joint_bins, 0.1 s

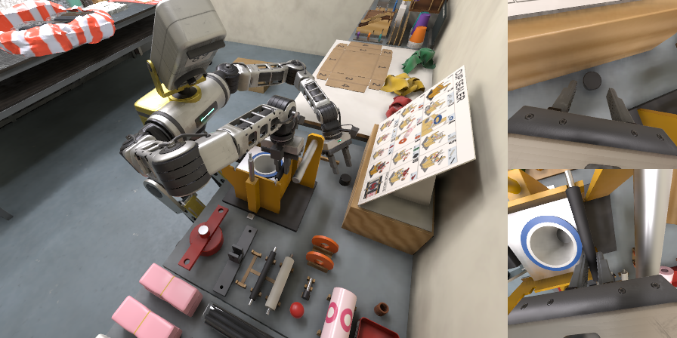R joints 119 20 -103 103 113 -82 -11, 390 -29 191, 7 0 -100, 100 0 7, 17. L joints 76 53 -84 102 67 -54 24, 548 182 61, 51 -30 -81, -50 -87 1, 56. Torso joints 259. Base. Camera 565 -502 749, -34 58 -74, 89 46 -5

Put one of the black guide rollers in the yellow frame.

126 128 127 128 126 129 128 0 128 128 128 128 128 128 128 129 128 128 128 128
